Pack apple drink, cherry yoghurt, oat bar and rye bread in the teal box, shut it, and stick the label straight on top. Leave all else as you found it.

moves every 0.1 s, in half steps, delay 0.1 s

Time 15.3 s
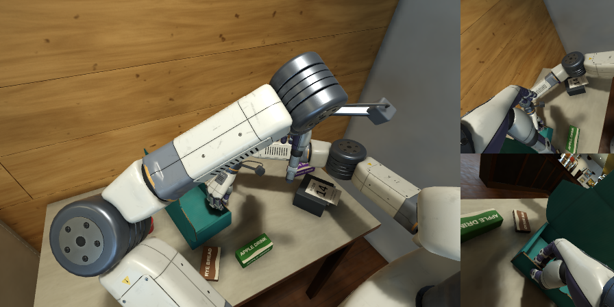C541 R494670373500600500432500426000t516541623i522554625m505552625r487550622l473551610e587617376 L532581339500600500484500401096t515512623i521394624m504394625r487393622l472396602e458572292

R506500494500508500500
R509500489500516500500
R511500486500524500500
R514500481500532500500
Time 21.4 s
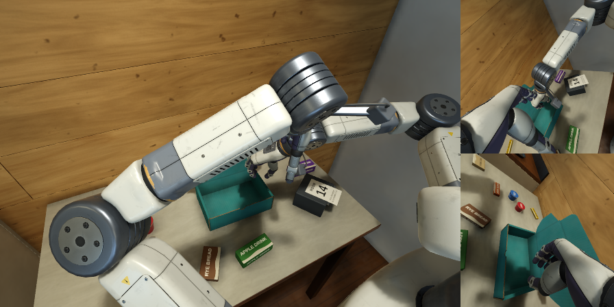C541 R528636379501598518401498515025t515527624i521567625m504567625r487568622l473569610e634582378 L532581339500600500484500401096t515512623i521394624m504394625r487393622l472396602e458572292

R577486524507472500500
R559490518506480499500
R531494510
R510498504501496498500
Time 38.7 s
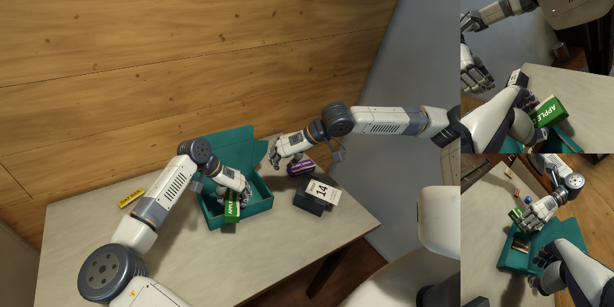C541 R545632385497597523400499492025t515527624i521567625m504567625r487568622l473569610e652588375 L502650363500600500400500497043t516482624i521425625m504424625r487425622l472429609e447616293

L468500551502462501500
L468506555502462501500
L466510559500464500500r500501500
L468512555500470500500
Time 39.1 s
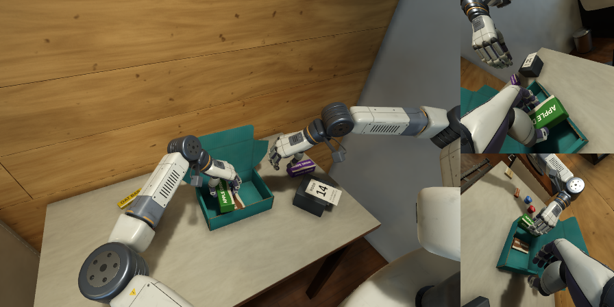C541 R545632385497597523400499492025t515527624i521567625m504567625r487568622l473569610e652588375 L496651373500600500403500474043t515483624i521425625m504425625r488425621l472429609e448616293

L474510545502478501500
L486506527502486501500
hold
hold
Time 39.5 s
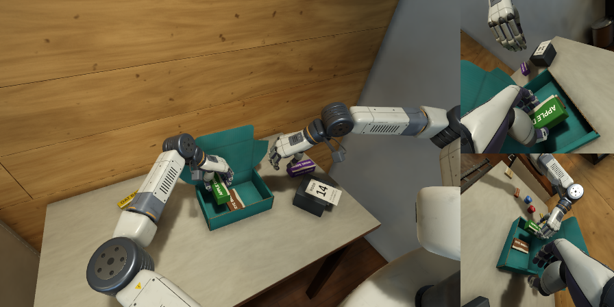C541 R545632385497597523400499492025t515527624i521567625m504567625r487568622l473569610e652588375 L491653381500600500408500460043t515482624i521425625m504425625r488425621l472429609e449616296

hold
L500498500
L502514501e500502500
L502540501500502500500e499510497
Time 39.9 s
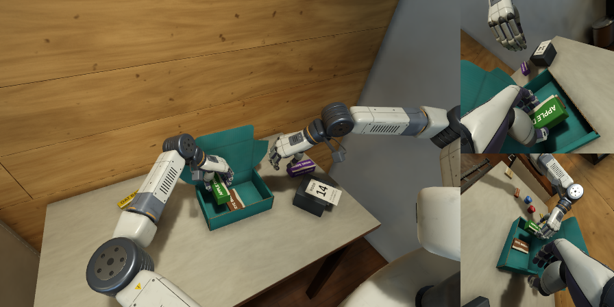C541 R545632385497597523400499492025t515527624i521567625m504567625r487568622l473569610e652588375 L491653381500600500408500460043t515482624i521425625m504425625r488425621l472429609e449616296

L502566501
L500578500
L502574501
L500558500502500501500
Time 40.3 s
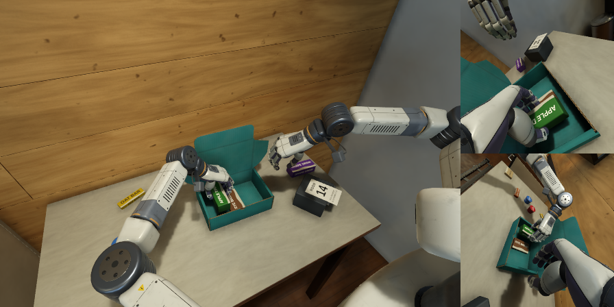C541 R545632385497597523400499492025t515527624i521567625m504567625r487568622l473569610e652588375 L491668381500600500408500461043t515482624i521425625m504425625r488425621l472429609e450623296

L501540498
L501530498
L501522498t500496500i500503500m500502500r500501500
Lt499500500i500501500m500501500r500500501
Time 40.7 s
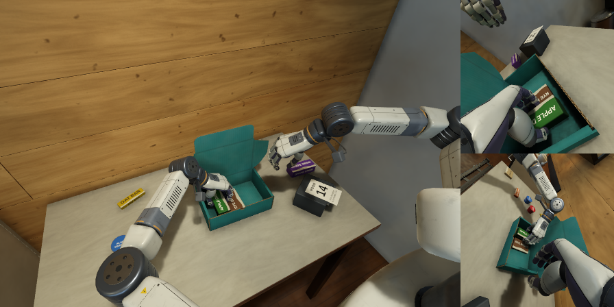C541 R545632385497597523400499492025t515527624i521567625m504567625r487568622l473569610e652588375 L491675381500600500408500461043t515483624i521425625m504425625r488425621l472429609e450626295

Lt500502500i500498500m500498500r500498500l500498500
Lt500504500i500495500m500495500r500495500l500495500
Lt500504500i500495500m500495500r500495499l500494500
Lm500496500l500496500
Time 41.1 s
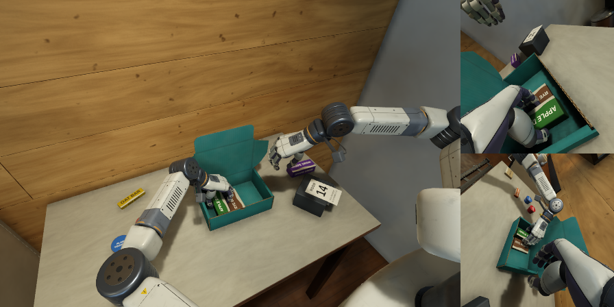C541 R545632385497597523400499492025t515527624i521567625m504567625r487568622l473569610e652588375 L492676381500600501408500461049t515486624i521422625m504422626r488421622l472425609e450627295

Li500498500r500498500l500493500
hold
Ll500494500
hold
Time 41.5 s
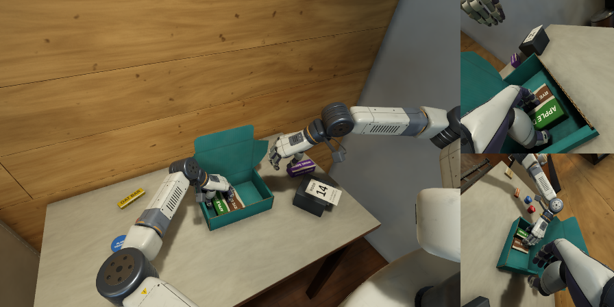C541 R545632385497597523400499492025t515527624i521567625m504567625r487568622l473569610e652588375 L492676381500600501408500461054t515488624i521419625m504419626r488418622l472417609e450627295

hold
L499470497500490500500t500499500
L497438493500480500500t500498500i500501500m500501500r500501500l500502500e482462480
L493412481500470500500t501493500i500503500m500502500
L487408468500462500500t500499500i500501500m500501500
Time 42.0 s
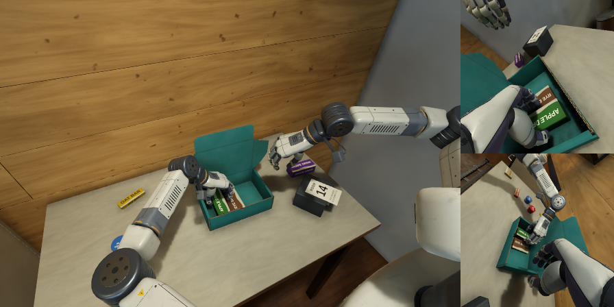C541 R545632385497597523400499492025t515527624i521567625m504567625r487568622l473569610e652588375 L491668380500600500412500453053t515487624i521420625m504419626r488419622l472417609e447621292

L478416460500458500500
L468426457500458500500t500502500
L458442458500460500500
L449454461501460498500e477472434
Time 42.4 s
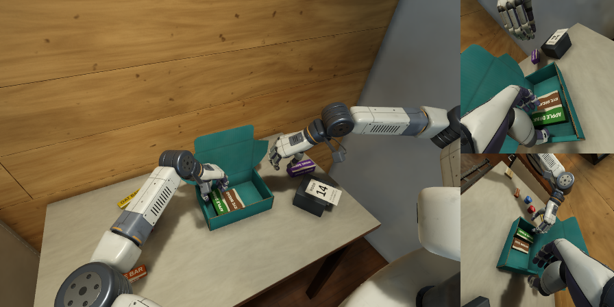C541 R545632385497597523400499492025t515527624i521567625m504567625r487568622l473569610e652588375 L486651372499600501429500430051t515486624i521420625m504420626r488419622l472418609e441613279

L438466467498458499500e481478436
L431478471498458499500e485484441
L429488477500460500500e489488449
L430494485500460500500
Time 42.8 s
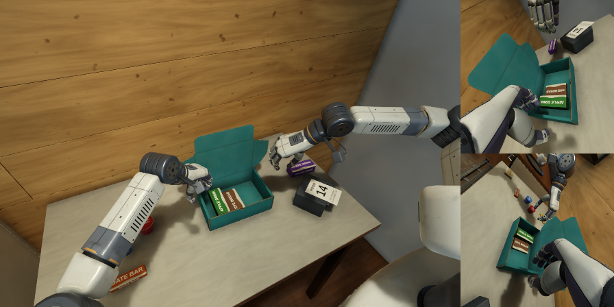C541 R545632385497597523400499492025t515527624i521567625m504567625r487568622l473569610e652588375 L475645366500600500449500414051t515486624i521420625m504420626r488419622l472418609e438610269

L429502489500460500500
L428506491500460500500
L428514495500460500500
L429518501500458500500
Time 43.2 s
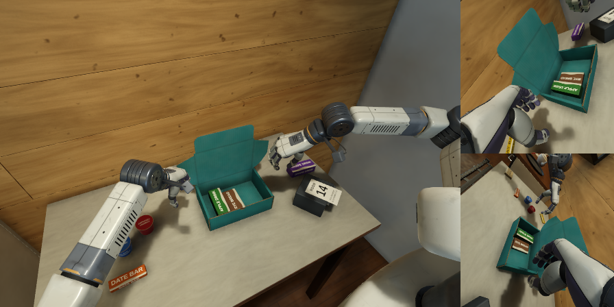C541 R545632385497597523400499492025t515527624i521567625m504567625r487568622l473569610e652588375 L460645363500600501476501403051t515486624i521420625m504420626r488419622l472418609e436609260

L432522507500458500500
L434524511499460502500
L436526517499460502500
L434528523500460500500
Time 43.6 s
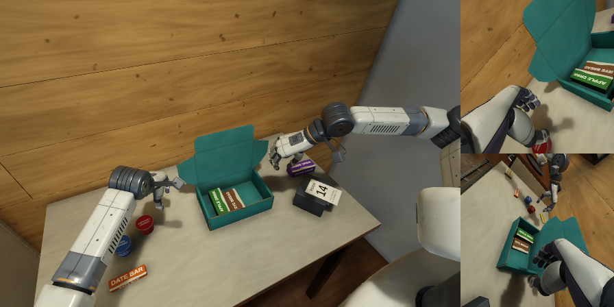C541 R545632385497597523400499492025t515527624i521567625m504567625r487568622l473569610e652588375 L445650364500600500509500400051t515486624i521420625m504420626r488419622l472418609e436611259

L437528529502458501500e503502525
L438530535502458501500e505498534
L438530539500458500500
L437532545500460500500
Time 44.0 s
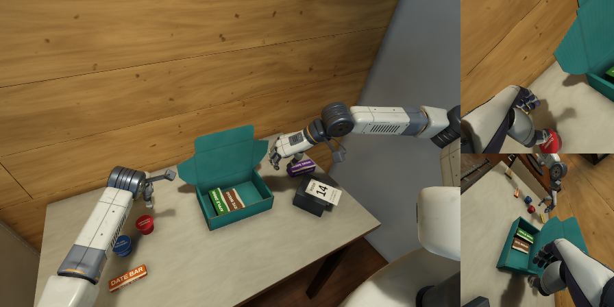C541 R545632385497597523400499492025t515527624i521567625m504567625r487568622l473569610e652588375 L433655369500600501534501406051t515486624i521420625m504420626r488419622l472418609e437611263

L436532550499460502500
L433534555499460502500
L428534559500460500500
L429536562502462501500
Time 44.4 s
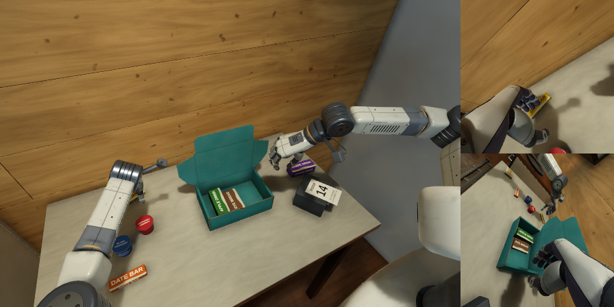C541 R545632385497597523400499492025t515527624i521567625m504567625r487568622l473569610e652588375 L420661379500600500559500420051t515486624i521420625m504420626r488419622l472418609e440613276

L437530555501468503500
L455524543501478503500
L475512522
L491504506500496500500
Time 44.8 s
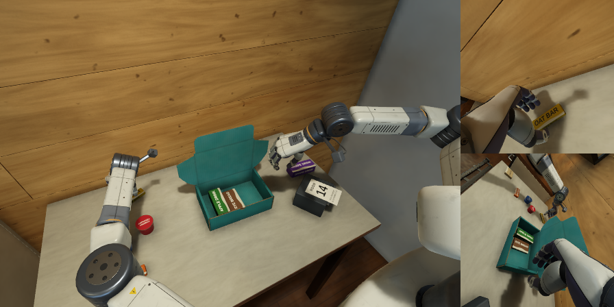C541 R545632385497597523400499492025t515527624i521567625m504567625r487568622l473569610e652588375 L406668391500600500576500436051t515486624i521420625m504420626r488419622l472418609e449616295

hold
hold
hold
L499528502502502501500
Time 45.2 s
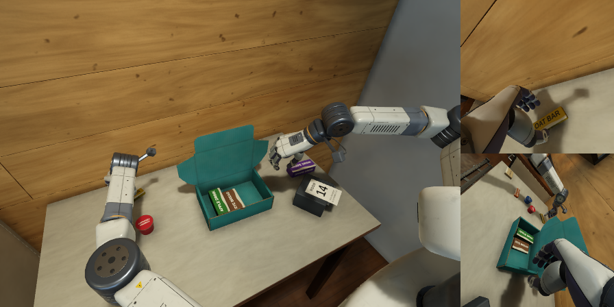C541 R545632385497597523400499492025t515527624i521567625m504567625r487568622l473569610e652588375 L406668391500600500577500436051t515486624i521420625m504420626r488419622l472418609e449616295

L498556499t500495500i500505500m500505500r500505500l500504500e501520498
L497568498499502502500e505524503
L498556499t500499500i500501500m500502500r500505500l500504500e506520506
L500532500t500495500i500502500m500501500
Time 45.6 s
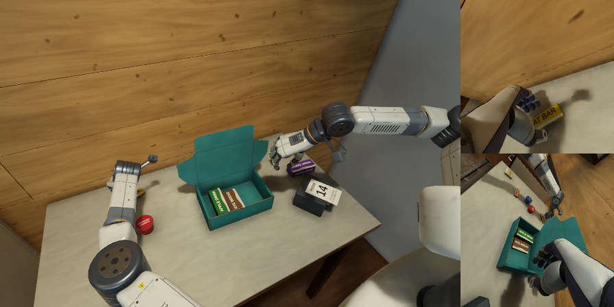C541 R545632385497597523400499492025t515527624i521567625m504567625r487568622l473569610e652588375 L405677391500600500576501435044t515483624i521424625m504424626r488423622l472421609e449619295

Lt500501500i500501500
Lt500496500i500503500m500502500
Lt500496500i500504500m500505500r500505500l501504500
Li500505500m500505500
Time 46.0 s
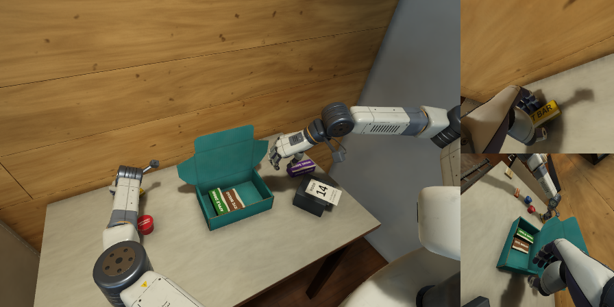C541 R545632385497597523400499492025t515527624i521567625m504567625r487568622l473569610e652588375 L405681390499600500576501435040t515481625i521426625m504425626r488425622l472423609e450621296

Lt500495500i500505500m500506500r500505500l500504500
Lt500495500i500505500m500506500r500505500l500504500
L500500500i500505500m500506500r500505500l500504500
Lt500499500i500501500m500501500r500506500l500506500
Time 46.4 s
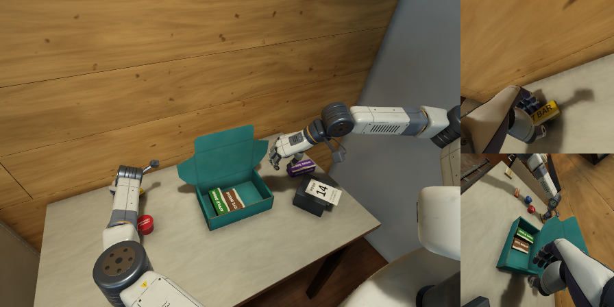C541 R545632385497597523400499492025t515527624i521567625m504567625r487568622l473569610e652588375 L405681391499600500576501435030t515476625i521431625m504431626r488431622l472427609e450621296

Lt500495498i500501499m500501499l500506500
Lt500489497i500503499m500501499r500501500
Lm500502499r500501500
Lt499491498i500504499l500501500
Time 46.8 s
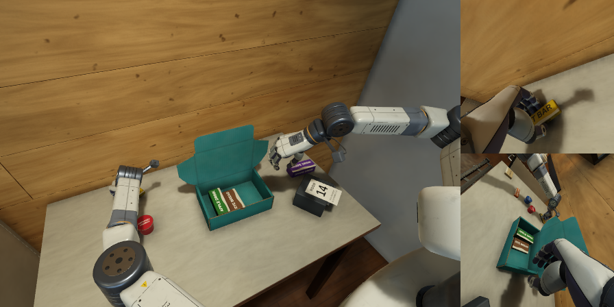C541 R545632385497597523400499492025t515527624i521567625m504567625r487568622l473569610e652588375 L405681391499600500576501435028t516475624i521432625m504432625r487434622l472434609e450621296

Li500505499r500502499
Lr500503499
hold
hold
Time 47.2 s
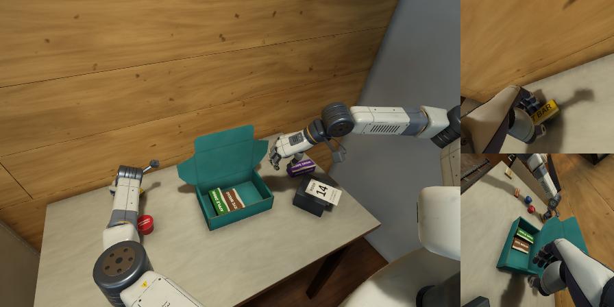C541 R545632385497597523400499492025t515527624i521567625m504567625r487568622l473569610e652588375 L405681391499600500576501435027t516474624i521432625m504433625r487434622l472435609e450621296

L509470494500512500500
L518440486500522500500
L527416475501532498500
L536418468501538498500
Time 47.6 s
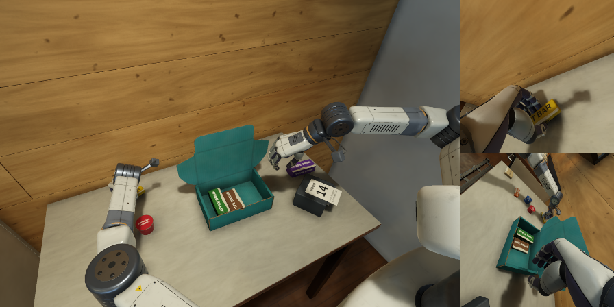C541 R545632385497597523400499492025t515527624i521567625m504567625r487568622l473569610e652588375 L407675390499600500571501430027t516474624i521432625m504433625r487434622l472435609e447619292

L537422467500540500500
L539428468498540499500
L541436469498540499500e481476455
L542438470498542499500e488474459
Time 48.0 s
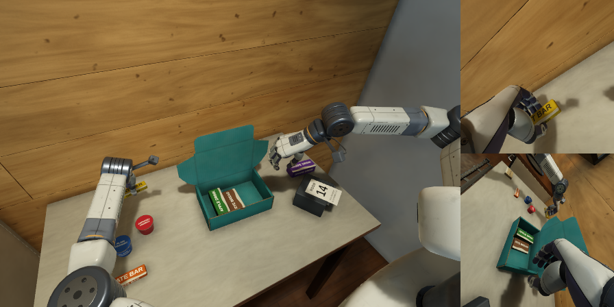C541 R545632385497597523400499492025t515527624i521567625m504567625r487568622l473569610e652588375 L415659383499600500550501413027t516474624i521432625m504433625r487434622l472435609e441614280

L541444469498540499500
L542446470501540498500
L544452471501540498500
L548456471498542499500
